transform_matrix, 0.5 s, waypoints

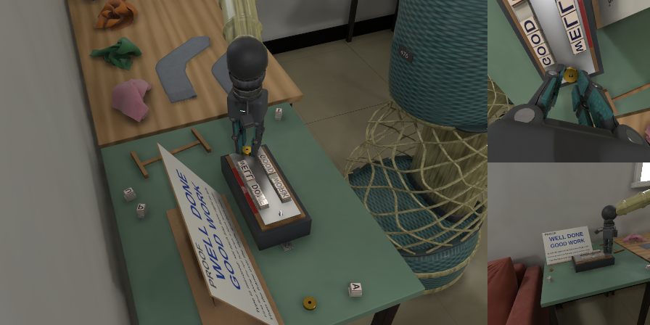R 694 104 89, 0 0 -100, 79 -61 0, 24. Camera 973 863 822, -24 -67 -70, -94 35 -2
matrix: 0.612 0.791 0.002 0.694 0.791 -0.612 0.004 0.104 0.004 -0.001 -1.000 0.089; gripper: 0.024

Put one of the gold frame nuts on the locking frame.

matrix: 0.968 0.250 0.005 0.689 0.250 -0.968 0.001 0.110 0.005 0.000 -1.000 0.089; gripper: 0.018
